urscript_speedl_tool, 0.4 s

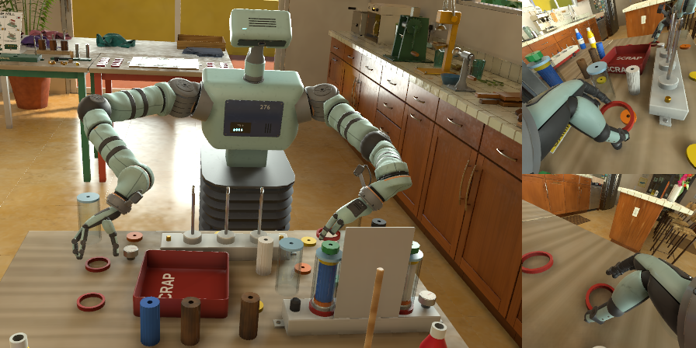R -350 682 1146, 12 87 -49, -97 0 -23, 71, tips 13 -3 104, 18 78 107, 3 82 105. L 208 610 1188, -39 87 31, 63 0 78, 35, tips 12 -6 105, 13 -71 106, 5 -38 53. Base. Camera 1518, 2 37 93, 100 -7 0

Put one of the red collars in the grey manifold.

speedl(in_tool([0.000, 0.000, 0.000, 0.00, 0.00, 0.00]), a=5) # right
rq_move(29) # right
set_thumb([0.000, 0.000, 0.000]) # right
set_index([0.000, 0.000, 0.000]) # right
set_middle([0.000, 0.000, 0.000]) # right
speedl(in_tool([0.221, -0.078, -0.033, 0.00, 0.00, 0.00]), a=5) # left
rq_move(191) # left
set_thumb([0.000, 0.000, 0.000]) # left
set_index([0.000, 0.000, 0.000]) # left
set_middle([0.000, 0.000, 0.000]) # left
set_base([0.000, 0.000, 0.000])
